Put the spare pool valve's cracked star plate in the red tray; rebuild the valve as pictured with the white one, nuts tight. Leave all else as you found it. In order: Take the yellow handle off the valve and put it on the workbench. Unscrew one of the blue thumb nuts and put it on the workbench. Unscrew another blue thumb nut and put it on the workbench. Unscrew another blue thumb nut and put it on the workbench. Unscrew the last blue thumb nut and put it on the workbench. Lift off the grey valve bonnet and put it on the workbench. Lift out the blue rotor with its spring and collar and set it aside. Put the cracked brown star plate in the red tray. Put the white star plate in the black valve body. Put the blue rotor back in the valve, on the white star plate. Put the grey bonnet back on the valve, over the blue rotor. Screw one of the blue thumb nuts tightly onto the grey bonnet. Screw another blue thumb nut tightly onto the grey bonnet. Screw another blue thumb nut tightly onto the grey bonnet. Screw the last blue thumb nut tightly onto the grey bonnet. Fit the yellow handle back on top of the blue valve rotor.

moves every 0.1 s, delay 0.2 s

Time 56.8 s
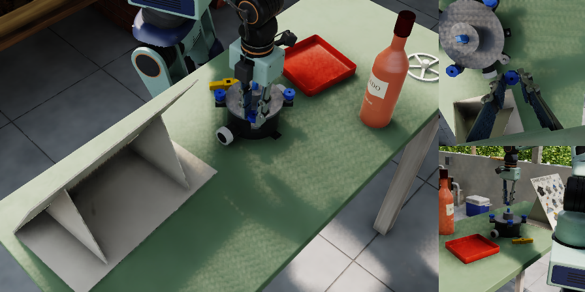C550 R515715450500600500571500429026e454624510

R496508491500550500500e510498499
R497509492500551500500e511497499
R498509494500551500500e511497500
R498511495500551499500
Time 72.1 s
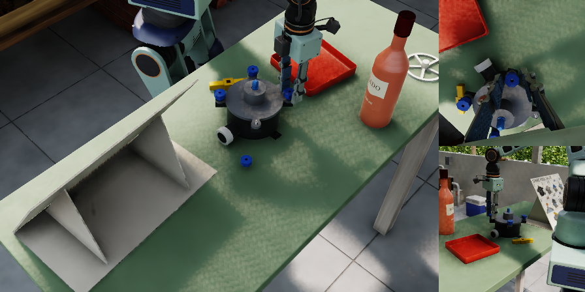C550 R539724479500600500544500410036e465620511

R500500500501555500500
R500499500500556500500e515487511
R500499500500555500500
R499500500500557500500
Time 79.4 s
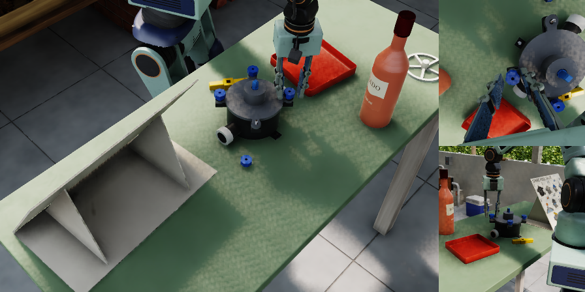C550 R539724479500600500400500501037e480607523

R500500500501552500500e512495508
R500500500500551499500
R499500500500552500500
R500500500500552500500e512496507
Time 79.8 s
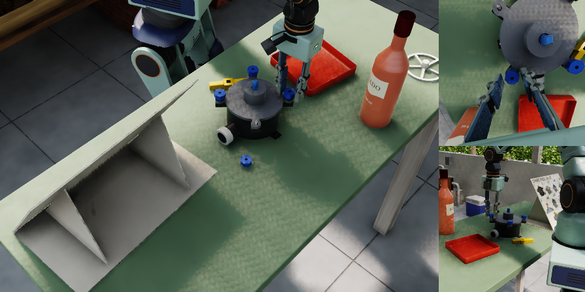C550 R539724479500600500429500570037e486604527

R500500499500547500483
R499500500500527500500
R500500500500501500500
R501500500500475500500
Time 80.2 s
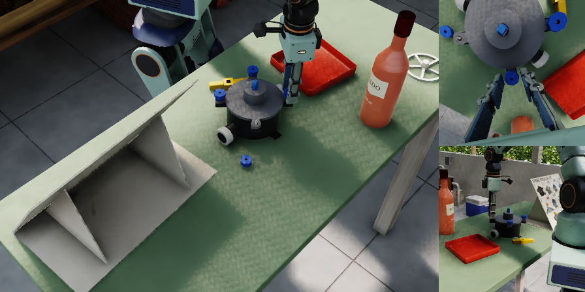C550 R539724479500600500492500600032e491602530

R501500500500457500500
R501500500500449500500e486504491
R501500500500448500490
R501500500500447500500
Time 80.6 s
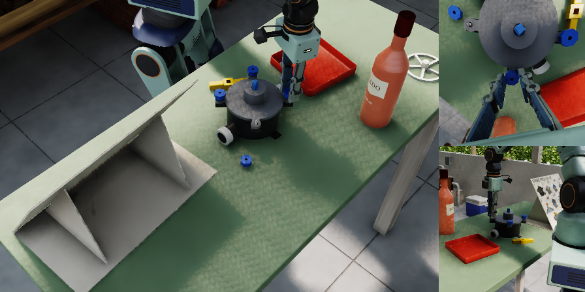C550 R539724479500600500452500588027e490602529

R501500500500447500500e485506490
R501500500499447500500
R501500500499448500500e485508490
R502500500499448500500
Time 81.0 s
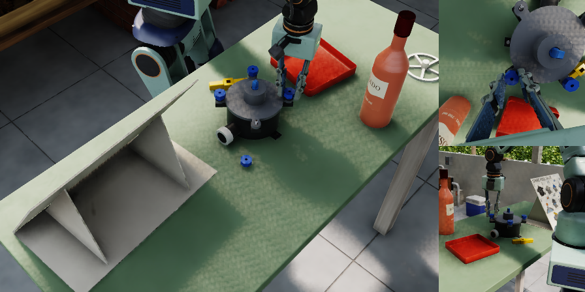C550 R538724479500600500404500528026e483605525

R502500500499448500500
R502500500499448500500e486509490
R502500500499448500500
R502500500499448500500e485511489
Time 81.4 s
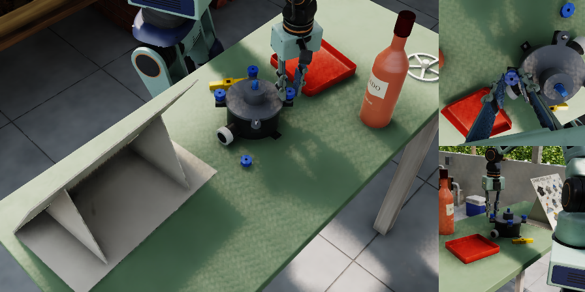C550 R538724479500600501412500452026e477608521

R502500501499448500500
R502500501499447500500
R502500501499448500500e486513490
R503500501499448499500
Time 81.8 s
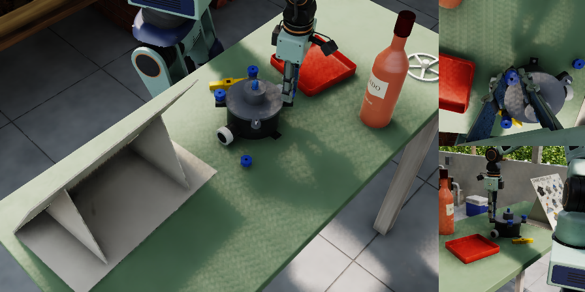C550 R538724479500600501471501404026e471613516

R503500501499448499500
R503500501499448499500e487515491
R503499501499447499500
R503499502499447499500e487516491
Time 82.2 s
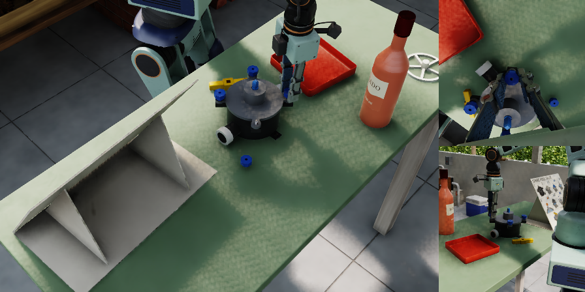C550 R538724479499600501546501411026e466619512

R503498502499448499500
R502498502499448498500
R502498502499447498500e488516492
R502497502499447499500
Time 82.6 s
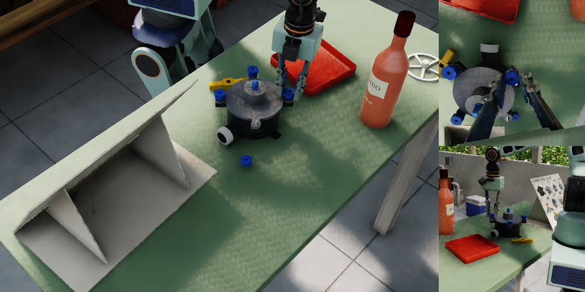C550 R538724478499600501595501469026e461626507

R502497502500451498500e490516493
R502497502500470498500
R502497502500488499500
hold
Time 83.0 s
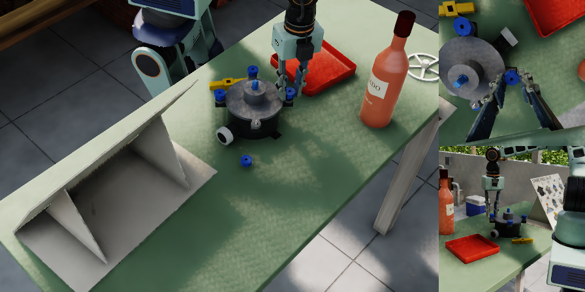C550 R538724478499600500592501539026e458632504

hold
R502498502500504498510
R502499502500511498500
R502500502500527499500e502494503
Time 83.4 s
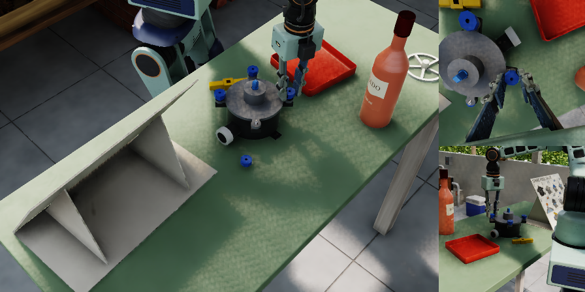C550 R538724478499600500590501544027e457633504

R502499501500543499500
R502499501501550499500
R501499500501552499500e507484508
R499500500501551500500
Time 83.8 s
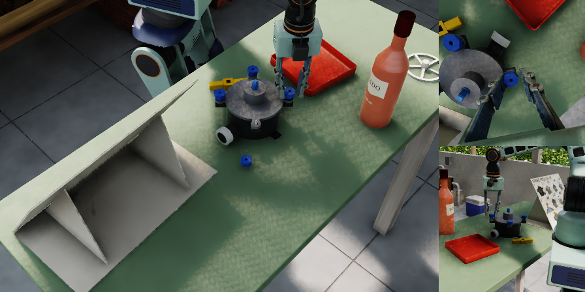C550 R539724479500600500600500499036e458630505

R499500500500551500500e509484509
R500499500500551500500
R500500500500551500500
R500500500500551500500e511486509
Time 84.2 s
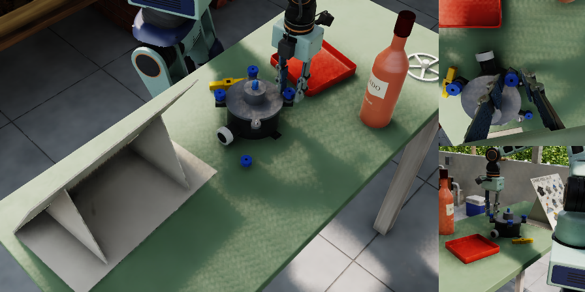C550 R539724479500600500571500430037e462623509

R500500500501551499500
R499500500501551499500
R500499500500546500483
R500499500500526500500
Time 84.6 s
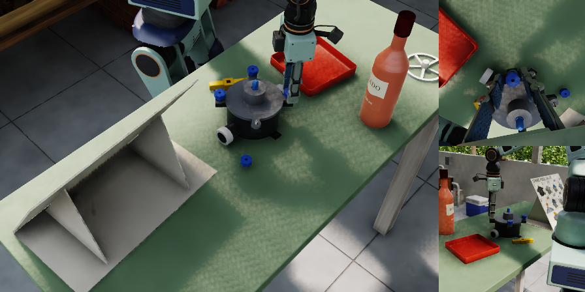C550 R539724479500600500503500400037e467617513

R500500500500502500500
R499501500500476500500e491509493
R500500501500457501500
R500500501500449501500
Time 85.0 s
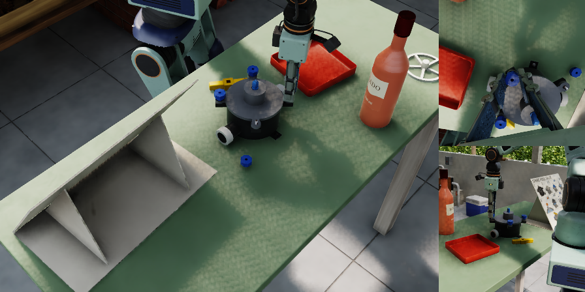C550 R539724479500600500477500403026e470613516

R500500501500448500493e486517488
R500500501500448500504
R500500500499448500500
R501499500499449500500e489516491
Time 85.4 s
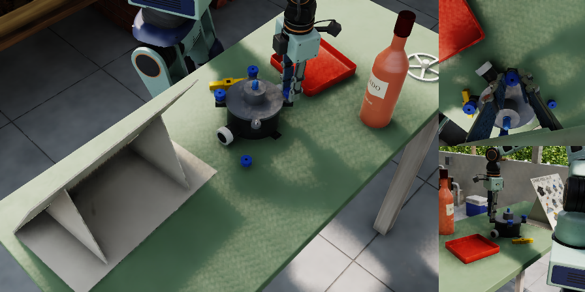C550 R539724479500600500549500413025e465619511

R501499500499450500500
R501499500500450500500e490517491
R501499500500449500500
R501499499500449500500e492517492
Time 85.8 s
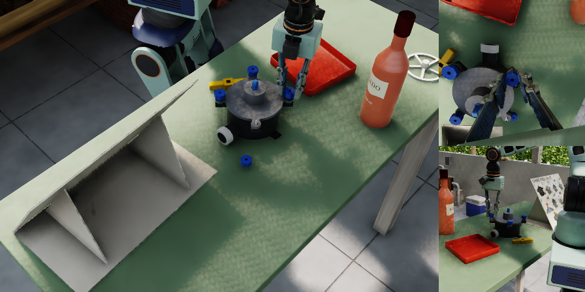C550 R538724479500600500596500471025e460626508

R501499500499452499500
R502499500499471499500
R502500499500489499500
hold
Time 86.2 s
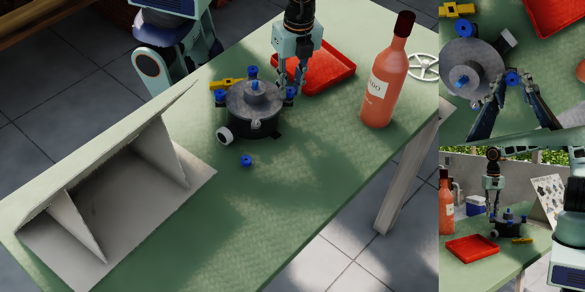C550 R538723479500600500592500540025e457633504

hold
R502494500
R503489499499505500500
R504487497500518500500e503491504
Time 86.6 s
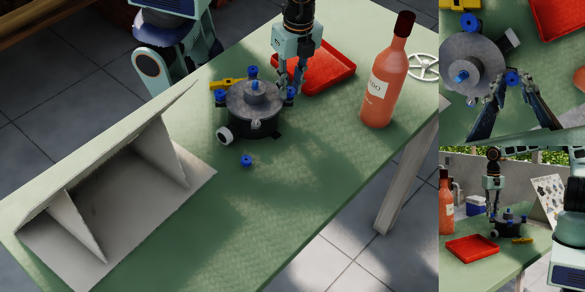C550 R538723479500600501590500544025e457634504

R503489495500532500500e506489505
R504494491500541500500e510489504
R507498487500546500500e514490503
R508503485500548499500e517492502
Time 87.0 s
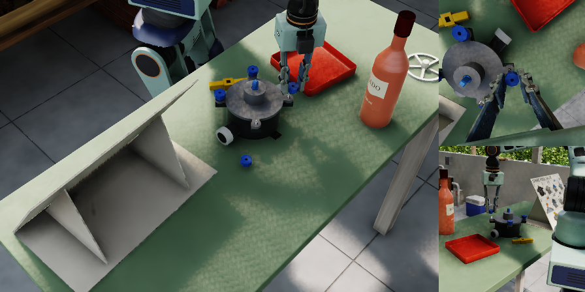C550 R540718477500600500599500513025e458630505

R508506486500548499500e517494501
R507508488500549500500e517495500
R506510488500549500500e517496500
R506512489500549500500e516497501
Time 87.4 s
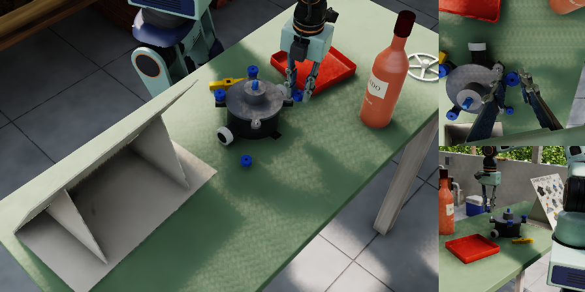C550 R543719471500600500583500445025e465627506

R505512491500548499500e515498501
R504513492500548499500e514498501
R504515493500549500500e515498500
R503516494500549500500e515498500
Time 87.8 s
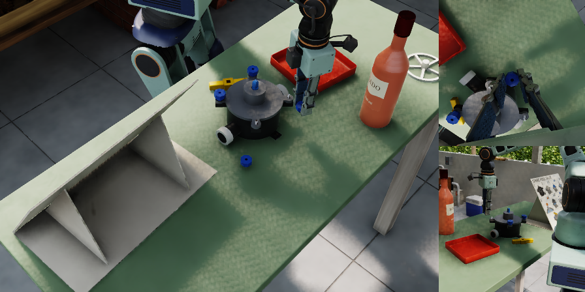C550 R546725467500600500525500403025e472625506

R502517496500546500500e514499501
R501519498500542499500e512500501
R501523499500535500500e511503499
R500527499500521500500e508508495
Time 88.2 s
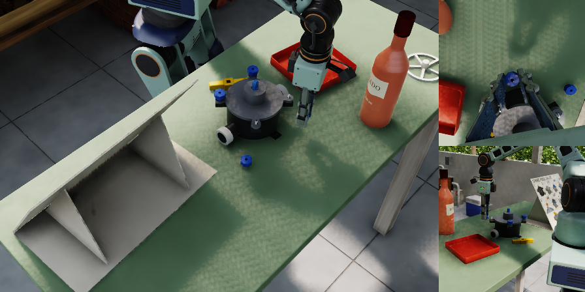C550 R547732465500600500456500410025e479625507

R501527500e505512493
R500519500
R500511501499500500514
R500504500
